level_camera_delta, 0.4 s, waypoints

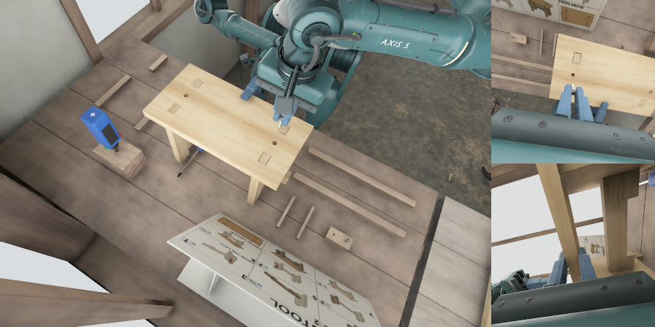R 32 550 456, -52 -1 -85, -1 100 -1, 20. L 95 438 326, -1 100 1, -86 -1 52, 8. Base. Camera 750, 5 89 45, 100 -6 0

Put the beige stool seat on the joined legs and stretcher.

R508501516498499502520 L500542502500500500492 B501500500
